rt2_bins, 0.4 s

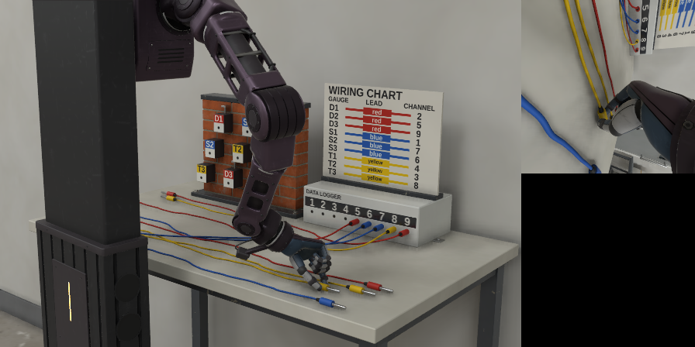R 187 -379 12, 6 -64 -76, 100 10 0, 2, tips 13 28 104, 13 50 105, 6 37 57, -8 33 52, -17 33 47. Base. Camera -912 -1335 561, 68 70 -22, 72 -70 0

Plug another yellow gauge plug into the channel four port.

0 129 129 133 128 128 128 255 128 128 128 128 128 128 128 128 126 128 128 126 127 128 126 128 128 128
